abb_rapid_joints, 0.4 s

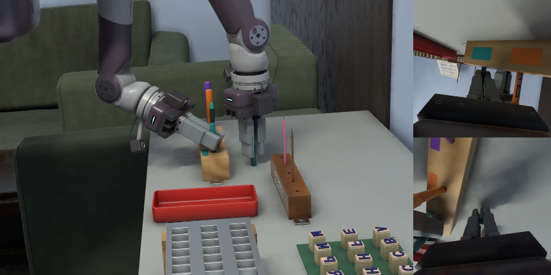R joints -13 72 27 52 0 30 83, 517 -86 33, 0 0 -100, 94 35 0, 14. L joints -38 67 52 66 1 -71 0, 437 -105 69, 72 -55 -43, 61 79 0, 9. Torso joints 821. Base. Camera 165 -1286 466, 20 93 -31, 97 -23 -6
T_ROB_R: MoveAbsJ [-12.9,71.6,27.1,51.7,-0.3,29.5,83.0], vmax, fine, tool0;
T_ROB_R: g_MoveTo 13.6;
T_ROB_L: MoveAbsJ [-38.3,67.3,52.2,66.5,0.6,-70.8,0.1], vmax, fine, tool0;
T_ROB_L: g_MoveTo 8.6;
Set_torso [821.3];
Set_base [0.0,0.0,0.0];

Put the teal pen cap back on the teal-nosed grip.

T_ROB_R: MoveAbsJ [-12.9,70.2,27.4,52.7,-0.2,29.7,81.4], vmax, fine, tool0;
T_ROB_R: g_MoveTo 0.2;
T_ROB_L: MoveAbsJ [-38.3,67.2,52.2,66.6,0.5,-70.7,0.2], vmax, fine, tool0;
T_ROB_L: g_MoveTo 0.0;
